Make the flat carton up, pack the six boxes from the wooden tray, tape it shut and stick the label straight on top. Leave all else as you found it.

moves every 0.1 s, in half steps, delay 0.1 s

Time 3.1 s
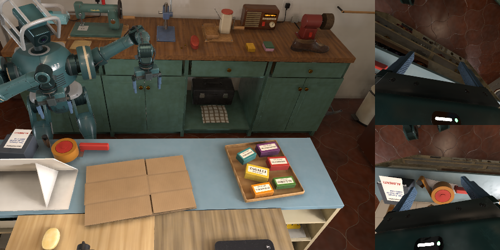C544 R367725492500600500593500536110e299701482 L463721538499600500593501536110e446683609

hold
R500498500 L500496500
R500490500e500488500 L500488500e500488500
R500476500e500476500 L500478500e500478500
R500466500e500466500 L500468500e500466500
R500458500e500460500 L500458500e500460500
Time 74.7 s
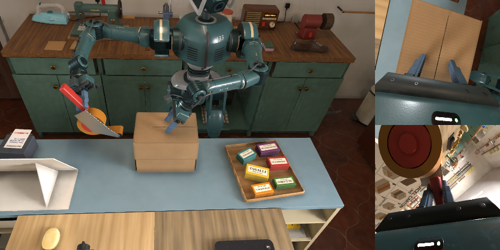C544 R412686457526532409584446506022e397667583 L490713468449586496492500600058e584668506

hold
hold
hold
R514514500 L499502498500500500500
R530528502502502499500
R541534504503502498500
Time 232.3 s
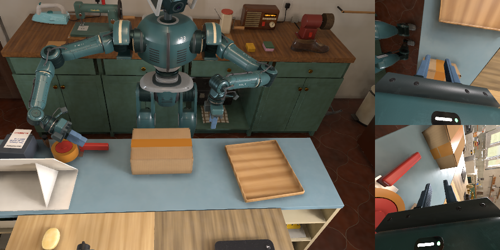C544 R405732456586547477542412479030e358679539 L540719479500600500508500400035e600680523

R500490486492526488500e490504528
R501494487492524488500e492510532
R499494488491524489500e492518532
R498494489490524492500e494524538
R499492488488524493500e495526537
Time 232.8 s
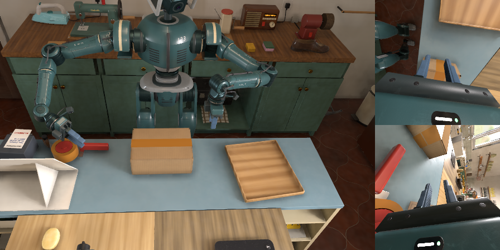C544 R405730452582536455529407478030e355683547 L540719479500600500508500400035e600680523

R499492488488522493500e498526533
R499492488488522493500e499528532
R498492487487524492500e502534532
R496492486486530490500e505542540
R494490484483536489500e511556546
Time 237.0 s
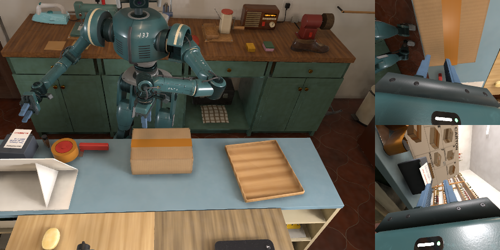C544 R325736491502501400501400499030e347728617 L468719476500600500473500404035e539680496

R498530501
R498514501
hold
R500502500500502500500
hold
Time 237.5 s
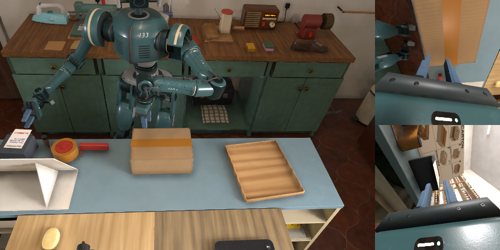C544 R325743491502501400501400499030e352732615 L468719476500600500473500404035e539680496

R500500500
hold
R499500498
R500500493
R502500484500502500500
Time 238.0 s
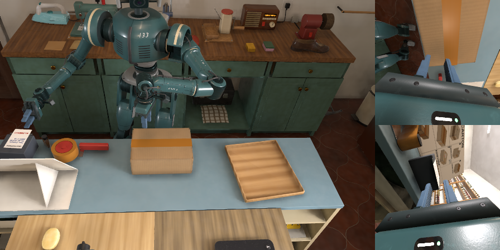C544 R325743490501501400501400499030e353732614 L468719476500600500473500404035e539680496

R502500474500504500500
R503502469
R501500468500502500500
R499500469
R499500477
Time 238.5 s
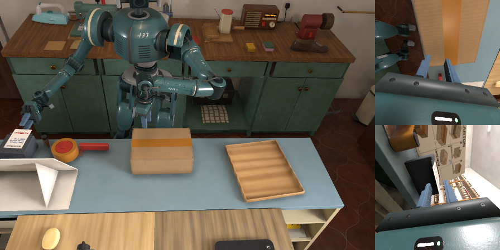C544 R326743484499500400501400500030e352733609 L468719476500600500473500404035e539680496

R500500486
R500502493
hold
R500500500
R501500502500500500470
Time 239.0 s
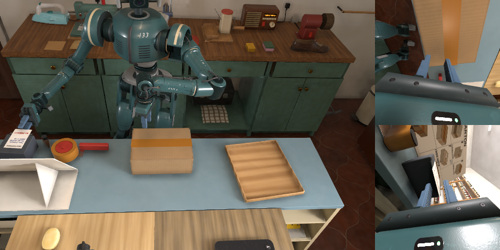C544 R326743481499501400500400499030e352734606 L468719476500600500473500404035e539680496

hold
hold
hold
hold
hold
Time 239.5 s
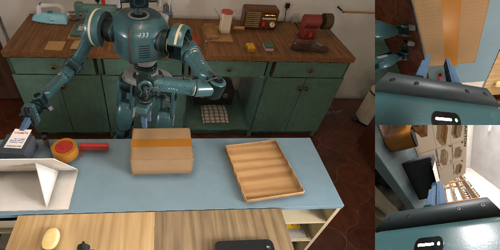C544 R326743481499500400500400500000e352734606 L468719476500600500473500404035e539680496

hold
R500500500501500502500
hold
hold
R499496503
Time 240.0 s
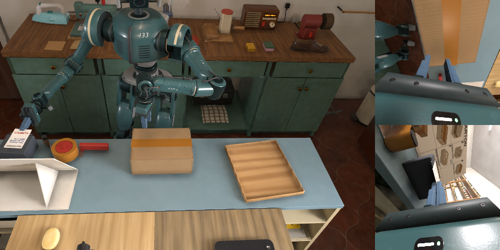C544 R326743481499501400500400499000e352733606 L468719476500600500473500404035e539680496

R501490504
R501482509
R502472513
R503464512
R512460511501496502500
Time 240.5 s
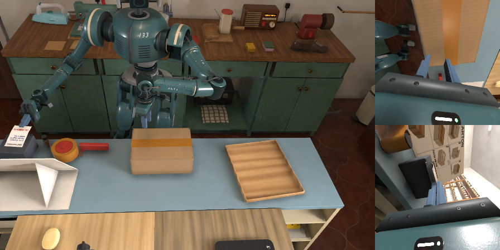C544 R326739483499501400501400499000e349731609 L468719476500600500473500404035e539680496

R536464507502488503500
R559470502505480504500
R578476499508474504500
R589480496509470506500e446442498
R596482496509468506500e446440488
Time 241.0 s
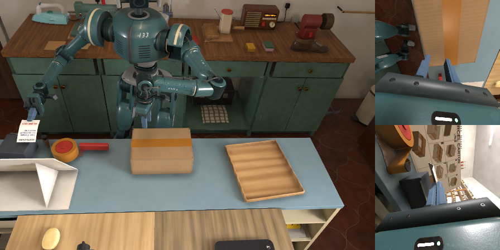C544 R339731484514506401504400495000e340722613 L468719476500600500473500404035e539680496

R596480496509468506500e450442478
R596480496510468508500e456444469
R594482497512468507500e458442463
R594482500511468505500e464444457
R594482500511468505500
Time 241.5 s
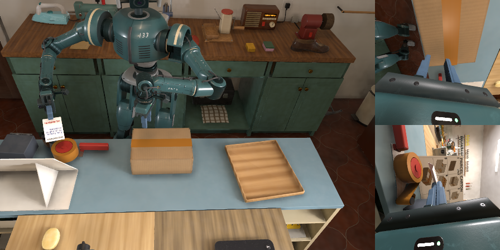C544 R364726483541516410513401489000e327706607 L468719476500600500473500404035e539680496

R594482500509468506500
R591482500510468508500
R592484501510468508500
R594482500509466506500
R594482500511466505500
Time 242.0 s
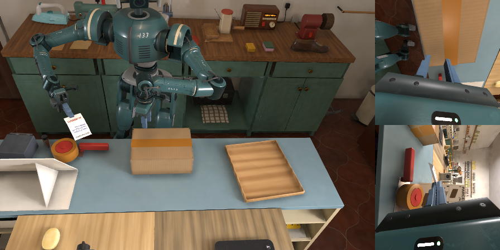C544 R389721484563526427523404486000e321695592 L468719476500600500473500404035e539680496

R591482500512468507500
R592480501510468508500
R594480500509468506500
R592482501511468505500
R590482502511468505500e528490419
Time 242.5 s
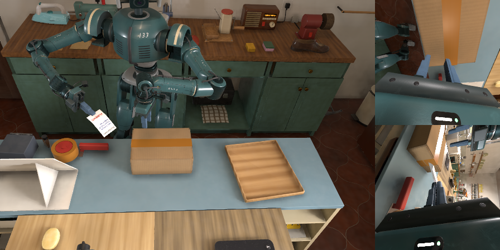C544 R414716484580535451533407486000e324693574 L468719476500600500473500404035e539680496

R588480502509470506500e533490420
R580482502507472507500e537492425
R562486502506478506500
R539490501504486502500
R519494499503494501500
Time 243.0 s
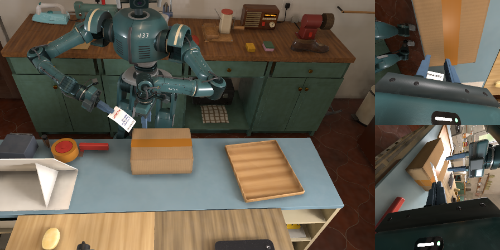C544 R434712485587543475541410488000e334691553 L468719476500600500473500404035e539680496

R507498500
hold
hold
B500500501
B502500510
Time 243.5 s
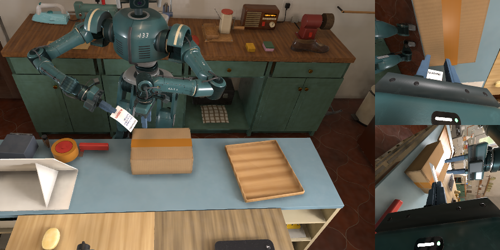C544 R435712485587543476541410488000e334691552 L468719476500600500473500404035e539680496

B505501525
B509501543
B512501557
B514500566
B514501568
